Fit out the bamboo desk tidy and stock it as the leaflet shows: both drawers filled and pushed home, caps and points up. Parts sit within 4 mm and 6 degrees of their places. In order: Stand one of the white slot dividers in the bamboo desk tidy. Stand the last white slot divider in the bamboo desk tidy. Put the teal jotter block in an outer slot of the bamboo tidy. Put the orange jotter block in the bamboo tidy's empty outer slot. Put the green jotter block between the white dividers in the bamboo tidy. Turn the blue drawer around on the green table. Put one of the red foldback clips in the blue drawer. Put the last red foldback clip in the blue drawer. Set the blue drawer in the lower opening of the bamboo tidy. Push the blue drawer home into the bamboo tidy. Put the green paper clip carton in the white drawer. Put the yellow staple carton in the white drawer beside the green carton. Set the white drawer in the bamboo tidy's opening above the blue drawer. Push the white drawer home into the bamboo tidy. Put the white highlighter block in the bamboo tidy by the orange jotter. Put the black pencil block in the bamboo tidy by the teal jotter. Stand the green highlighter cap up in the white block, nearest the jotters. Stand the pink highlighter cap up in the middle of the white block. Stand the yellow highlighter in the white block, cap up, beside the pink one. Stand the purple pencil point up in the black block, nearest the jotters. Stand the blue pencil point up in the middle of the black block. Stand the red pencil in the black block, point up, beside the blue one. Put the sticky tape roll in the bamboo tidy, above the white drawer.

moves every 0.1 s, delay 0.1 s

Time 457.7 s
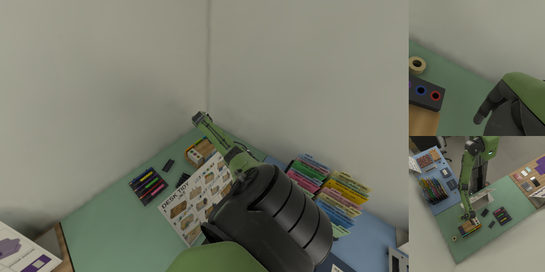C546 R512657395502599486588505546020t515521625i515568626m506544574r490541566e529609326 E451546

Rt501514496i502483495m500500497r500500498
Rt500502499i500497499m500500499r500499500
Rt501511498i501491497m500500498r500500499
Rt499497502i498509502m500500502r500500502
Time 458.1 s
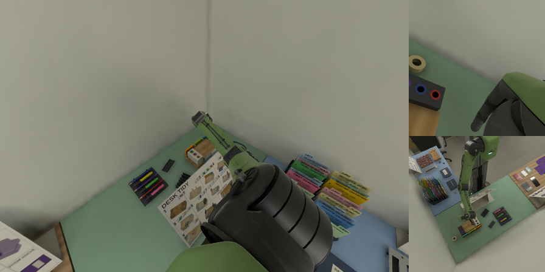C546 R512657395502599485589505546006t515530623i516558623m506544573r490540565e528608326 E451546

Rt500502500i500499500m500500501r500500501 B500500505
Rt499495502i499508503 B500500512
B500500521
Ri499505501 B500500530
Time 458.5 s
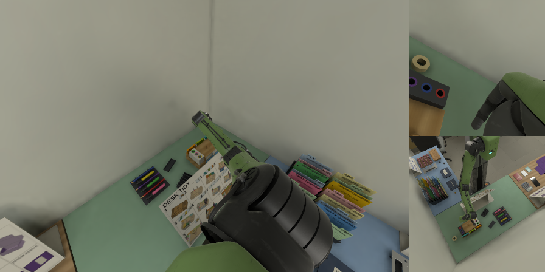C546 R512657395502599485588505546008t515530624i516562625m506544574r490540566e529608326 E451546

R499499499t500499500 B500500538
B500500544
R499500499 B500500551
R499500500 B500500557
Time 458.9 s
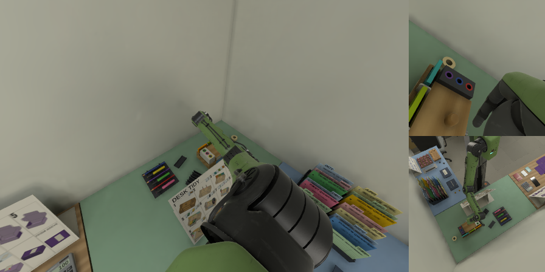C546 R512657395502599485589505546011t515528624i515565625m506544574r490540566e530608326 E451546

B500500563
B500500568
B500500572
B500500575
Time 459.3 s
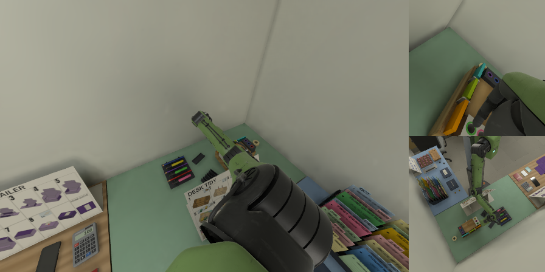C546 R512657395501599485588506546012t515528624i515565625m506544574r490540566e531608326 E451546

B500500579
B500500581
B500500582
B500500581
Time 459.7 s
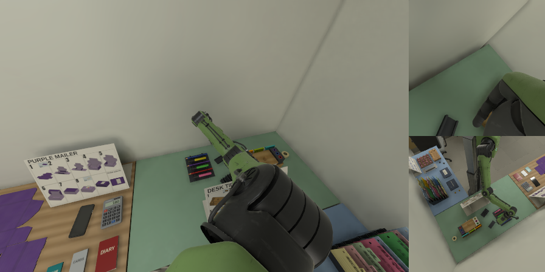C546 R512657395502599485588506546012t515528624i515565625m506544574r490540566e531608325 E451546

R499500499 B500500581
B500500580
B500500577
B500500574
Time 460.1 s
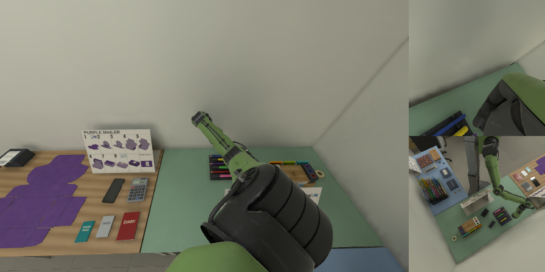C546 R512657394502599485588506546012t515528624i515565625m506544574r490540566e531609325 E451546

B500500571
B500500566
B500500560
B500500554
